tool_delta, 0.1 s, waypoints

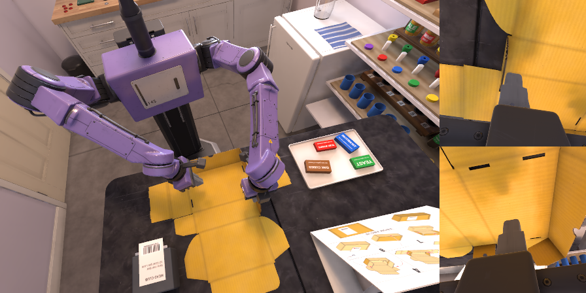R -123 663 259, 36 93 8, -26 2 97, 0. L 69 660 201, -3 100 -3, -96 -4 -26, 0. Base. Camera 760, -6 85 52, 100 7 0

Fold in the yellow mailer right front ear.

R521532478504506499500 L482516511497504500500 B500500500
